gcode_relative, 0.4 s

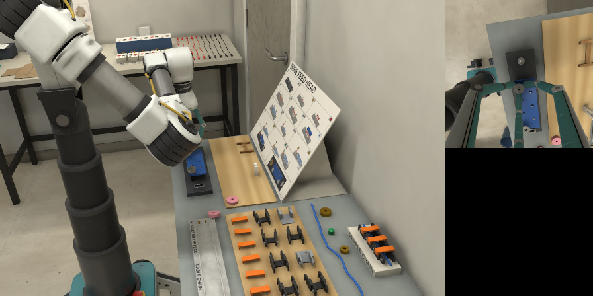R 316 96 57, 0 0 -100, 78 -62 0, 20, tips 0 -16 199, 14 9 200, -15 8 200. Camera 279 -1098 715, 11 87 -49, 99 -15 -5

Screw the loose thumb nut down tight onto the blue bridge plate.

G91 G1 X-0.5 Y0.0 Z0.1 A0.0 B-0.2 C45.8 S26.2
M100 (thumb) 0.0 -5.3 0.8
M100 (index) 5.6 3.0 0.9
M100 (middle) -5.3 3.5 1.1
